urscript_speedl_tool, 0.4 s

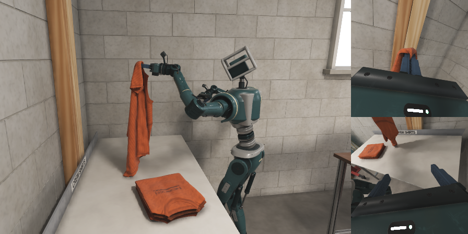R 194 366 2093, -69 45 -56, -63 -1 77, 107. L -205 44 1488, -98 -14 17, 18 0 98, 3. Base. Camera 1527, 0 23 97, 100 0 0

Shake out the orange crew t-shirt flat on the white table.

speedl(in_tool([0.078, -0.028, 0.178, -0.32, 0.14, 0.10]), a=5) # right
rq_move(26) # right
speedl(in_tool([0.007, 0.017, 0.006, 0.15, -0.10, 0.00]), a=5) # left
rq_move(254) # left
set_base([0.000, 0.000, 0.000])
